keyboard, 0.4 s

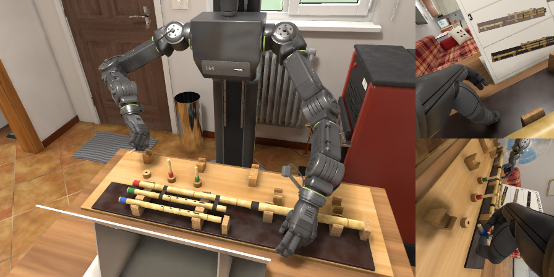R -261 537 711, -30 86 -42, 81 0 -58, 2, tips 14 27 90, 16 48 92, 6 37 56, -8 35 49, -18 34 45. L 157 595 399, -39 92 -1, 27 13 95, 52, tips 13 -7 105, 20 -71 105, 5 -71 105, -8 -34 55, -18 -33 50. Base. Camera 632, -3 57 82, 100 4 0

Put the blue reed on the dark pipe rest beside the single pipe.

R> a13 f2 s29 e15 x2 middle 0 0 -1 L> thumb 0 -1 -1
